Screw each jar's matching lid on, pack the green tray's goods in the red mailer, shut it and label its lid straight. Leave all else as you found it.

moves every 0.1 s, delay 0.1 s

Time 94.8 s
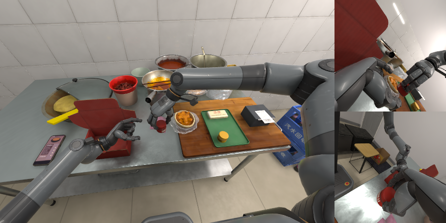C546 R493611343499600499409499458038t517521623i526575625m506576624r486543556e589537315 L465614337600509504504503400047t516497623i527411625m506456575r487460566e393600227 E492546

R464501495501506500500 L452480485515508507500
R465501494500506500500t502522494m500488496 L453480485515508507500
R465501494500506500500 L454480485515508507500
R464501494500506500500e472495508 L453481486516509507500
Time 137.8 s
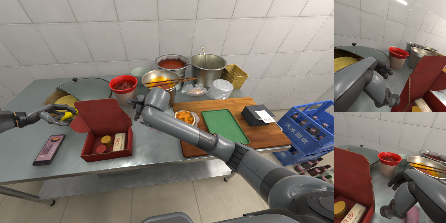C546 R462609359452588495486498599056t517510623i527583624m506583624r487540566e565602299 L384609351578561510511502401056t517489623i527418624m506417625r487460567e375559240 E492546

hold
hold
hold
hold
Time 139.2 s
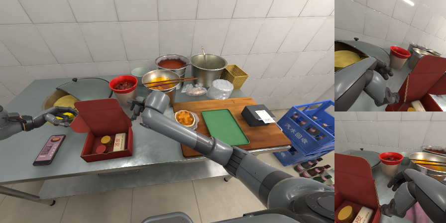C546 R457610358444582491485500599047t517515623i526578624m506578624r487540566e563604297 L388612350580559513516500401047t517485623i526422624m506422625r487460567e375561237 E492546

R489502497499499509500t500504500i500496500m500495500 L511502500i500504500m500505500
R490503497499499509500t500504500i500496500m500495500 L512502500t500497500i500505500m500505500
R490503498499500509500t500504500i500496500m500495500 L511502500t500497500i500504500m500505500
R490503498499500508500t501504500i500496500m500495500 L510502501t500496500i500504500m500505500
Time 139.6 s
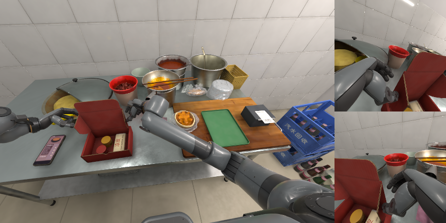C546 R452612357434574488483500599037t516519623i526573624m506572624r487540566e562607293 L393614350580559514517501401037t517481623i526428624m506428625r487460567e375561236 E492546

R490502498499500507500t501504500i500496500m500495500 L510502502t500496500i500504500m500505500
R492502498499500506500t501504500i500496500m500495500 L509501502500499500500t501496500i500504500m500505500
R493502499500501504500t501504500i500496500m500495500 L508501501t501496500i500504500m500506500
R493502499500501503500t501504500i500496500m500495500 L507501501t501496500i500504500m500506500
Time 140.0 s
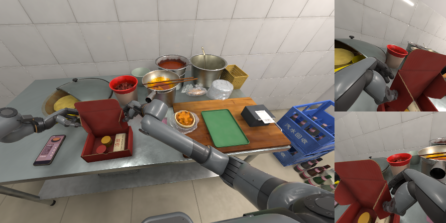C546 R448612356426566487483500598028t516523623i525568624m506566625r487540566e560610290 L397614351580559514517501401028t516478623i525433624m506434625r487460567e375561236 E492546

R493502499499500503500t501504500i500496500m500500501 L507501502t501496500i500504500m500506499
R492501499t501505500i500496500m500501500 L507501502t501501500i500504500m500506499
R492501499500500502500t501506500i500501500m500500499 L508501502i500505500m500505500
R492501499500500502500t501505499i500498499m500495498 L508500502i500505500m500504500
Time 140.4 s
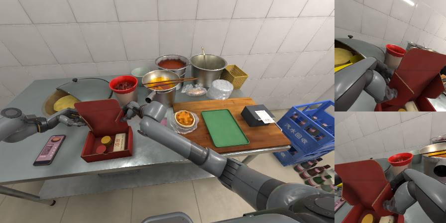C546 R445612356424563487483500599023t516525624i525564625m506565625r487540566e558610289 L400614351580559514517501402019t516475623i525438625m506442624r487460567e375561236 E492546

R492501498500500502500t502513497i499492498m500491497r500500498 L508499502i500505500m500504500
R492501499500500502500t503521493i499486496m500486495r500500497e498500503 L507500502i500505500m500501500
R492501498500500502500t503523491i499487495m500487494e501498506 L507500502i500505500m500499500
R492500499500500502500t502521492i499488496m500488496r500500497e501497506 L507500502t501498500m500501500
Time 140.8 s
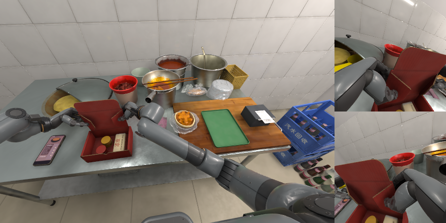C546 R442613355422561487483499599008t517534622i525559623m506559623r487540565e557610289 L403614352580559514517501402017t516478623i524444625m506446624r487460567e375560236 E492546

R493499498t502516494r500500497e499497505 L506499502t502487498i500504498m500505498r500500499
R495499498500500501500t502516494e499498503 L504500501t503477495i499508496m500510495r500500497
Rt502519493i499490497m500490497r500500497 Lt504471491i499511494m500512493
Rt502520492i499489496m500490496 L501499500t503481494i499508496m500509495r500500497
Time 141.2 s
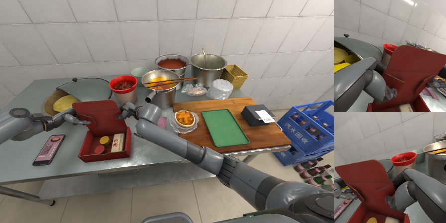C546 R439612355420559487483499599001t517537621i524555623m506555622r487540561e557609291 L405614352579559514517501402005t516471622i524449623m506449623r487460565e375560237 E492546

Lt503481494i499508496m500510495r500500497
Rm500489495r500501498 Lt503480493i499509496r500500497
Lt504476492i499512496m500514494r500500497
Li499513495r500500497
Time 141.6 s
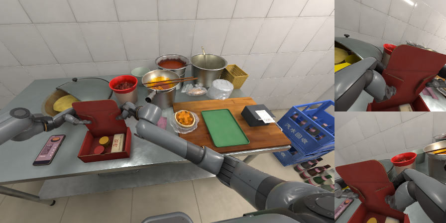C546 R440612355420559487483499599001t517538622i524555623m506554623r487541559e557609291 L405614352579559514517501402003t516469622i524450623m506450623r487460562e375560237 E492546

Rr500501499
Lt504475491r500499498
hold
hold
Li499511495m500513492r500499499
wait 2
R498500498500501500500t501511496i500495498m500495498
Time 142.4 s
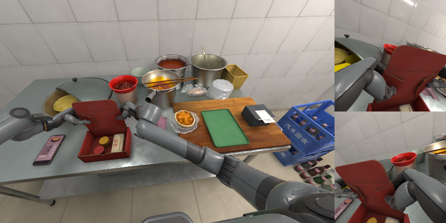C546 R440612355420559487483499599001t517537622i524555623m506554623r487542557e557609291 L405614353579559515518501402003t516470623i524451623m506451624r487458557e375560237 E492546

R499499497500502501500t500501500i500499500m500499500
R501498496499502501500t500499500i500501500m500501500
R504498496t500499500i500502500m500501500
R507497497500501500500t500498500i500502500m500502500
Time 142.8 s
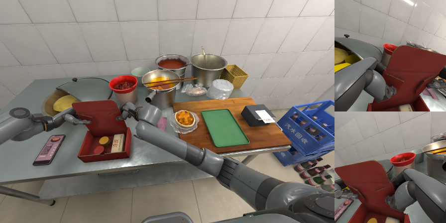C546 R440612355420558489486499599003t516536622i524556623m506556624r487542557e557610290 L405614353579559514517501402003t516470623i524451623m506451624r487458557e375560237 E492546

R509496498t500498499i500502499m500502499
R510495499t501492500i501509500m500510499r500499504
R512495500t501488500i501513500m500514499r500498506
R517491501t501488501i501512501m500513501r500498506
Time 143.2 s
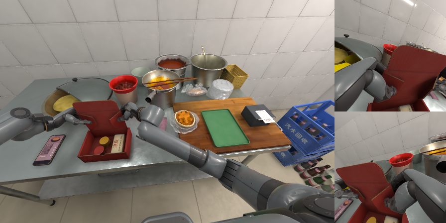C546 R443611354419558489487499599015t516530622i525561623m506561623r487542558e559611289 L405614353580559514517501402003t516470623i524451623m506451624r487458557e375560237 E492546

R522486502t501492501i500505501m500505501r500499505
R523480503501500497500t500500501m500500501r500500504
R519473504501500494500
R508461503501499488500t500504500e501476530
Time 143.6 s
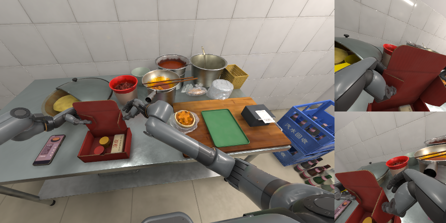C546 R452605355420560490487499599036t517519623i526572625m506572624r487540565e566609290 L405614353580559515517501402003t516470623i524451623m506451624r487458557e375560237 E492546

R496453503502500483500t500502500e487466543
R483452501502500480500
R472456499502500479500
R463466497502500480500
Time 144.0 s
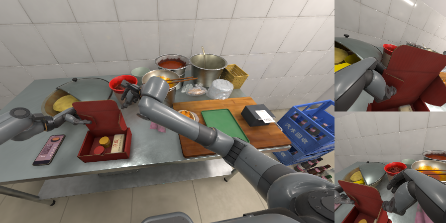C546 R451587356436576492487499599032t517522624i526571625m506571624r487540566e560596305 L405614353579559515517501402003t516470623i524451623m506451624r487458557e374560237 E492546

R460479495502500483500e455452524
R468499495502500489500e473464515
R479515497501500495500e487485505
R487524499e496497501
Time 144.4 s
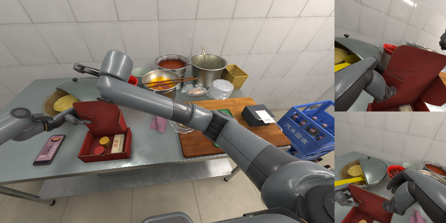C546 R437580354457590495486499599032t517522624i526571625m506571624r487540566e543577316 L405614353580559515517501402003t516470623i524451623m506451624r487458557e375560237 E492546

R491523500500500500500e501497502
R495515500e503497502
hold
hold
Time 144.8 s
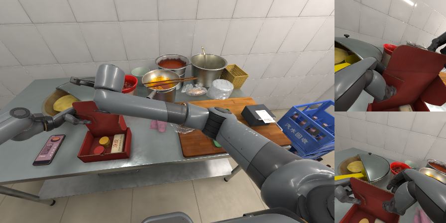C546 R432588354458591495487500599032t517522624i526571625m506571624r487540566e542576317 L405614353580559515517501402003t516470623i524451623m506451624r487458557e375560237 E492546

hold
R501500500
hold
R501500500
hold
R501500500
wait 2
Rt500505500i500495500m500495500 L500500499500501500500t502487496i500505498m500507496
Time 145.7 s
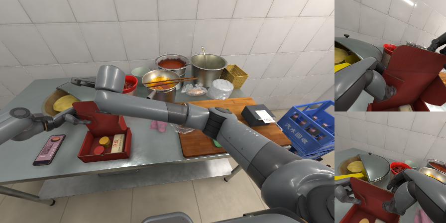C546 R433589354458591495486500599032t517522624i526571625m506571624r487540566e542576317 L405614353580559514517501402003t516470623i524451623m506451624r487458557e375560237 E492546

L499500498t501500500i500501500m500501500
Ri500495500m500495500 L498500498500501500500t500501500i500499500m500499500
Rt500504500i500495500m500495500 L497499498t500501500i500498500m500499500
Rt500504500i500495500m500495500 L497500497500501500500t500501500i500497500m500498500
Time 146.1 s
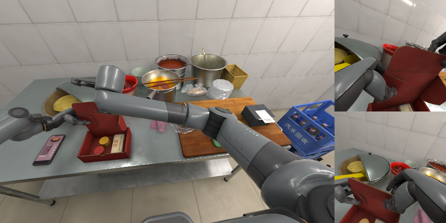C546 R433588354458591495486500599022t517527624i525566625m506566624r487540566e542576317 L405614352580559513516501401007t516472623i524450624m506449624r487458557e375560237 E492546

Rt500504500i500495500m500495500 L496500497t500502499m500498499
Rt500504500i500495500m500495500 L497500498500501500500t500506500i501486500m500487499r500501504
Rt500504500i500495500m500495500 L497499498500502501500t501512500i502481500m500479499r500502506
Rt500504500i499495500m500495500 L498499498t501517500i502475499m500475499r500502506
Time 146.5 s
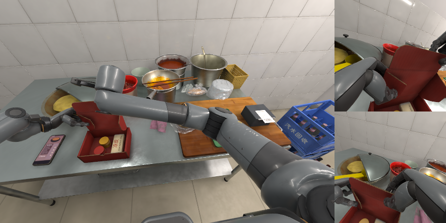C546 R433588354458591495486500599011t517532624i525560625m506560625r487540566e542576317 L403614351580559512514501401021t516478623i525441624m506440624r487459559e375561236 E492546

Rt500504500i499495500m500495500 L498499498500501500500t502522499i502480500m500480500r500501505
Rt500505500i499494500m500495500 L498499498t502523498i501484501m500485501r500500504
R501500499502500500500t500505500m500495500 L497499498500501500500t501518498m500492501
R502500493511501501500t500503500 L494498497t500504500
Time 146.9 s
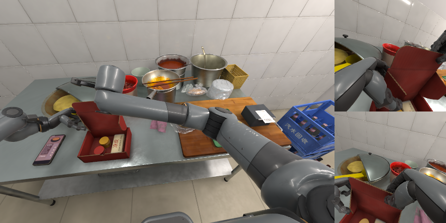C546 R433588354458591495487499599001t517536624i524554625m506554625r487540566e542576317 L402614350580559511513501401072t518503622i527415625m506415624r487460566e375561236 E492546

R504502487520502502500t501510496i500494497m500496497r500500499 L492497497t499494502
R504504484524502503500t502520491i499489495m500491494r500500497 L492496496t499491502
R503506484526501503500t503528487i499485493m500488492 L491496496
R503507485526500502500t503526488r500500497e510508497 L486494497e499495499
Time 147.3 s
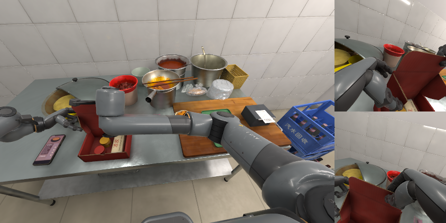C546 R434589350455586522489470595000t517539623i524553625m506552624r487540564e546580316 L399612349580559510512501401071t517501624i527413625m506413625r487460566e375560235 E492546

R502510487526500502500i499484493r500500497e508506498 L481490498t500498500e500494501
R502513489526500502500e506506497 L477486501498501501500t500497500e500494504
R502517490525500502500t502524489i499482492r500500497e503507496 L474483505496503504500t500496500e500493511
R501520493525500502500e500507496 L478482516490505510500t500496500e502493526
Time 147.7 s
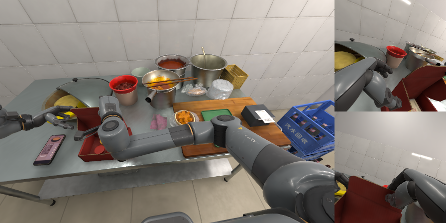C546 R434591345451569553491436576000t518541622i524555625m506553624r487540561e549583315 L390608348579560509511499401068t517497624i527413625m506413625r487460566e374558236 E492546

R501523496525501502500t502524489i499483492r500501497e497506497 L485483527485507515500t500497500e505495542
R501526499525501501500e494505497 L493485533482508517500
R500527503525500501500e491505496 L500488532481508518500
R500525504525500502500i499482493r500501499e488504496 L511490527481508519500
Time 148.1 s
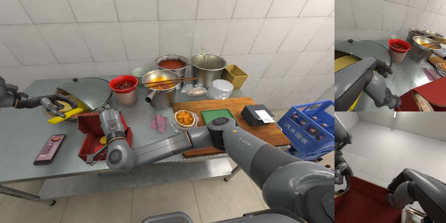C546 R435596342449542575495411546000t517542622i524555625m506555624r487541558e548584314 L384600357565575486503479402065t517494624i527413625m506413625r487460566e376556252 E492546

R501522502524500502500 L522490520481509520500
R501519502524500502500t504525488i499485494m500485493r500501499 L532490513481509519500
R501518503522500501500 L539492510482509519500
R501513504513500501500 L543495508481509519500
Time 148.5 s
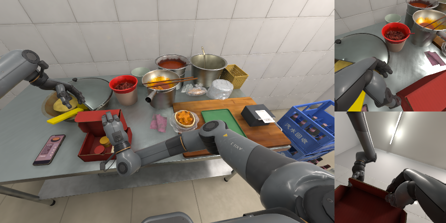C546 R435602343447509585499401510000t517540623i524554625m506555624r486542557e542586312 L393596363540581457501452412065t517494624i527413625m506413625r487460566e385552272 E492546

L542495508482508518500
L539495507483508517500
R501503502499500499500 L533496505485507515500
L520498503491504509500
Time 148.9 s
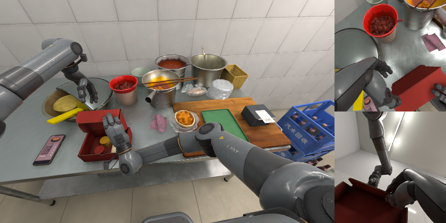C546 R434603343447502585500400502000t517540623i524554625m506555625r486543557e539587310 L409593365513573433507432427065t517494624i527413625m506413625r487460566e398549289 E492546

hold
L500501500
hold
hold
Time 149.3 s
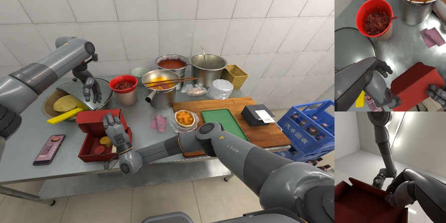C546 R435603343447502585500400502000t516540623i524554625m506555625r486543557e539587310 L412593366508570429509428431065t517494624i527413625m506413625r487460566e404548294 E492546

hold
Rt505526487i499486494 L500501501
L500501502
hold
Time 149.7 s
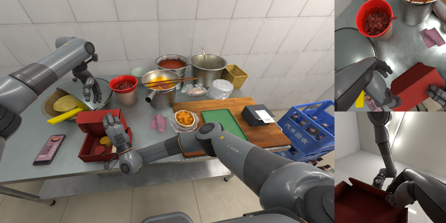C546 R435603343447502585500400502000t517540623i524554625m506555625r486543557e539587310 L412593366508570429509428431065t517494624i527413625m506413625r487460566e404548294 E492546

hold
hold
L500510491498500500500
L500520482496500499500
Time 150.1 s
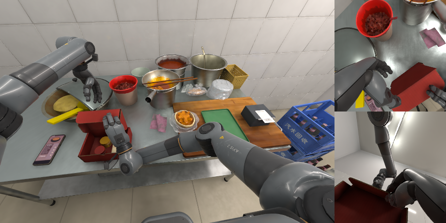C546 R435603343447502585500400502000t517540623i524554625m506555625r486543557e539587310 L412593366508570429509428431065t517494624i527413625m506413625r487460566e404548294 E492546

L500525477495500499500
L501523478495500499500e485508486
Rt506526487 L502519482496500499500e488505488
L502514486
